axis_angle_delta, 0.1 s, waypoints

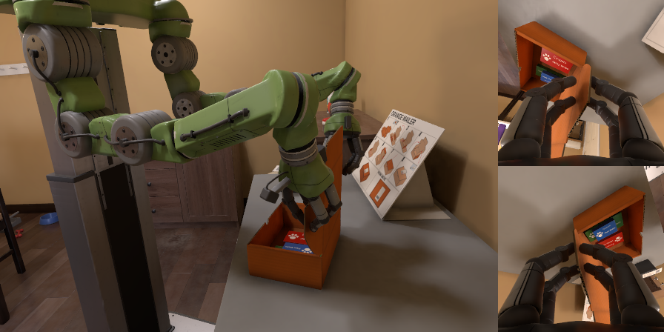R 598 -151 978, 6 40 -91, -87 47 15, 1, tips 19 -12 145, 18 5 142, -18 11 145, -18 -6 143. L 606 146 979, 5 -41 -91, 89 44 -15, 15, tips 19 16 147, 18 -15 147, -18 -16 147, -18 15 146. Base. Camera 722 -707 1255, -40 87 -29, 92 39 -7

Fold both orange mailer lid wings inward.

right position: -1.4 0.6 0.0; rotation: 0.10 0.28 -0.96 23.9; gripper: 1.6; thumb: 0.0 -0.4 0.2; index: 0.0 1.1 0.4; middle: 0.0 0.7 0.2; ring: 0.0 -1.1 0.5
left position: -1.5 -0.6 0.0; rotation: -0.08 0.29 0.95 23.7; gripper: 1.5; thumb: -0.1 0.0 0.0; index: 0.0 -0.1 0.0; middle: 0.0 0.0 0.0; ring: 0.0 0.1 0.0
base: 0.0 0.0 0.0
